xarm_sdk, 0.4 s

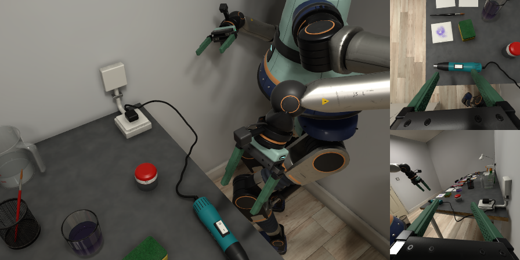R 337 -9 213, 29 96 -7, 90 -29 -34, 80. L 195 526 176, 28 29 -92, 74 -67 1, 80. Camera 220 931 721, 13 -72 -68, -98 -18 0
right.set_servo_cartesian([337.4, -9.3, 213.1, -101.8, -69.9, -5.5])
right.set_gripper_position(850)
left.set_servo_cartesian([195.5, 526.0, 176.3, 179.3, -23.5, 48.0])
left.set_gripper_position(850)

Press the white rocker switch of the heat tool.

finish()
